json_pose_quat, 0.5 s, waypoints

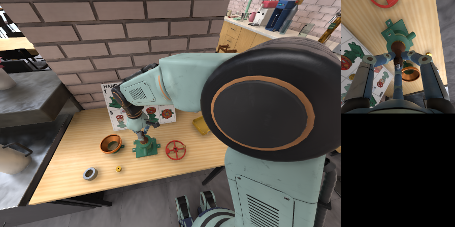R 373 285 155, 0 1 -100, -52 86 0, 15, tips 0 -16 146, 14 8 146, -13 8 145. Base. Camera 55 197 638, 66 -11 -74, -17 -99 0
{"arm": {"position": [0.373, 0.285, 0.155], "rotation": [0.003, -0.268, 0.963, 0.002], "gripper": 0.015, "thumb": [0.000, -0.016, 0.146], "index": [0.014, 0.008, 0.146], "middle": [-0.013, 0.008, 0.145]}, "base": [0.000, 0.000, 0.000]}

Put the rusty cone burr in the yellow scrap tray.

{"arm": {"position": [0.373, 0.285, 0.182], "rotation": [0.004, -0.264, 0.964, 0.002], "gripper": 0.000, "thumb": [0.000, -0.007, 0.141], "index": [0.001, 0.001, 0.139], "middle": [-0.001, 0.001, 0.138]}}
